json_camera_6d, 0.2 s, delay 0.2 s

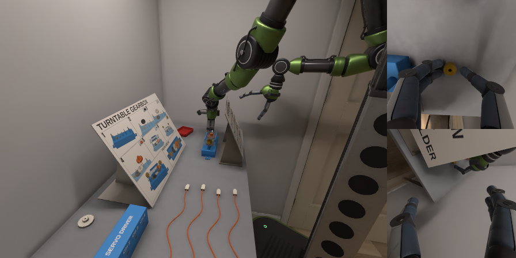R 309 -119 951, -64 52 56, -62 -78 1, 126, tips 0 -75 146, 12 74 147, -12 74 147. L 103 15 1041, -1 92 40, 20 -39 90, 32, tips 0 25 145, 12 -24 147, -12 -25 146. Base. Camera 443, 1 -92 -39
{"right": {"position": [0.309, -0.119, 0.951], "rotation": [-0.446, 0.344, -0.826, -0.625, -0.781, 0.013], "gripper": 0.126, "thumb": [0.000, -0.075, 0.146], "index": [0.012, 0.074, 0.147], "middle": [-0.012, 0.074, 0.147]}, "left": {"position": [0.103, 0.015, 1.041], "rotation": [-0.979, -0.090, 0.184, 0.204, -0.387, 0.899], "gripper": 0.032, "thumb": [0.000, 0.025, 0.145], "index": [0.012, -0.024, 0.147], "middle": [-0.012, -0.025, 0.146]}, "base": [0.000, 0.000, 0.000]}

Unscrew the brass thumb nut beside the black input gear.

{"right": {"position": [0.309, -0.119, 0.951], "rotation": [-0.447, 0.344, -0.826, -0.625, -0.781, 0.012], "gripper": 0.126, "thumb": [0.000, -0.075, 0.146], "index": [0.012, 0.074, 0.147], "middle": [-0.012, 0.074, 0.147]}, "left": {"position": [0.102, -0.016, 1.025], "rotation": [-0.972, -0.105, 0.211, 0.235, -0.390, 0.890], "gripper": 0.033, "thumb": [0.000, 0.026, 0.146], "index": [0.012, -0.024, 0.146], "middle": [-0.012, -0.025, 0.146]}, "base": [0.000, 0.000, 0.000]}
